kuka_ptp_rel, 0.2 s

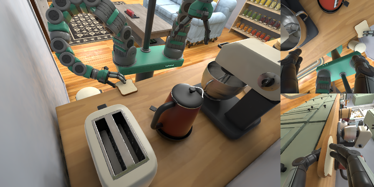R joints 59 12 29 33 -2 23 -134, 356 -312 7, 39 89 -26, 10 24 97, 11, tips 0 -15 145, 12 13 146, -12 14 146. L joints -32 3 1 15 -1 36 93, 436 -15 299, 0 0 -100, -48 -88 0, 126, tips 0 75 145, 12 -74 147, -12 -74 147. Camera 931 -470 582, -60 29 -74, 34 94 10

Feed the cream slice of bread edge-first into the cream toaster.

R: PTP_REL {A1 0.51, A2 -0.44, A3 -0.76, A4 0.22, A5 1.72, A6 -0.21, A7 3.04}
R: GRIP(7.4)
R: SET_thumb({thumb_x 0.0, thumb_y 1.9, thumb_z -0.8})
R: SET_index({index_x 0.0, index_y -1.2, index_z -0.8})
R: SET_middle({middle_x 0.0, middle_y -1.4, middle_z -0.6})
